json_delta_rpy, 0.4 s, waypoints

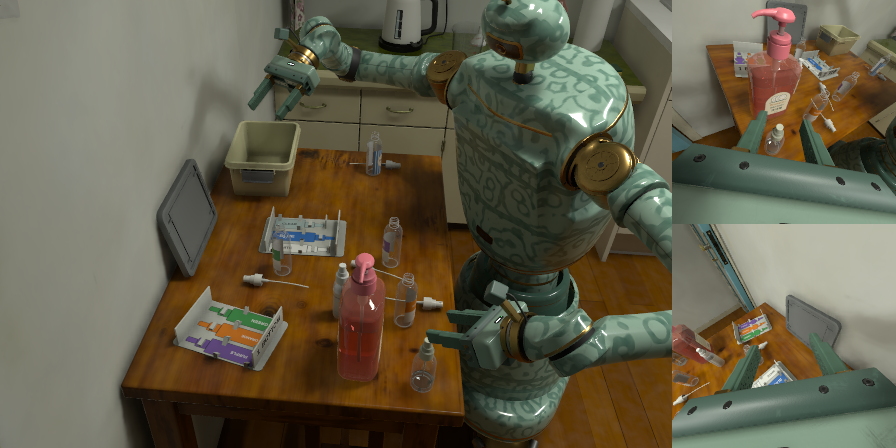R 585 -275 1046, 79 38 -49, 43 -90 0, 68. L 535 325 927, 30 -82 -49, -94 -35 0, 46. Base. Camera 993 817 1618, -37 -70 -60, -89 46 1

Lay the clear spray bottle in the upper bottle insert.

{"right": {"position": {"x": -0.2, "y": 0.4, "z": 0.5}, "rotation": {"roll": 0.0, "pitch": 0.1, "yaw": -0.1}}, "left": {"position": {"x": 5.4, "y": -12.4, "z": -47.2}}, "base": {"forward": 0.3, "left": 0.0, "turn_left": 0.0}}
